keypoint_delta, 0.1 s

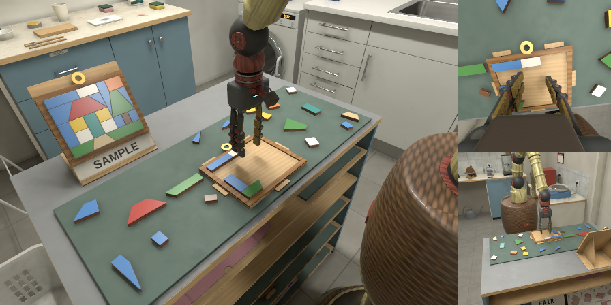R 32 470 614, -1 100 0, 80 1 60, 52. Camera 545, -2 63 77, 100 4 0

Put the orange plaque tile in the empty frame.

R523500563497501505503500497
